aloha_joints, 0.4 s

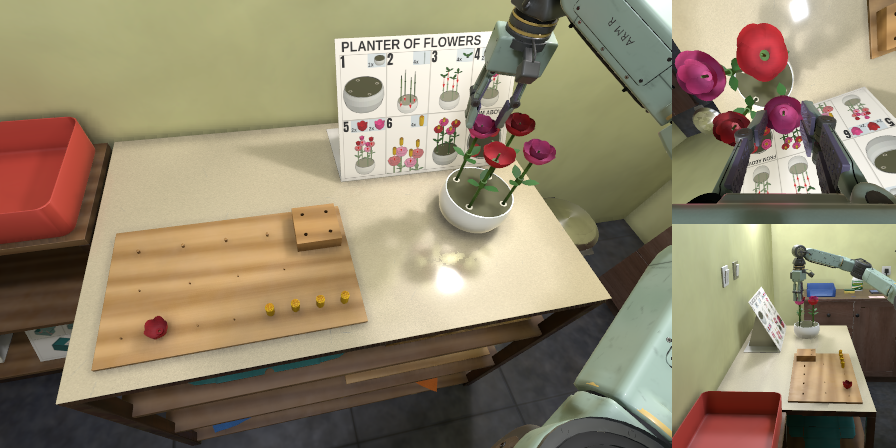R joints 42 108 -78 75 -75 106 -142, 798 -24 239, 1 0 -100, 3 100 0, 42. Torso joints 617. Base. Camera 229 197 629, 59 3 -81, 13 -99 6
[0.734, 1.890, -1.355, 1.301, -1.312, 1.848, -2.474, 0.35, 0.617, 0.000, 0.000, 0.000]

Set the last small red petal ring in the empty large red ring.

[0.730, 1.901, -1.348, 1.290, -1.306, 1.860, -2.477, 0.36, 0.617, 0.000, 0.000, 0.000]
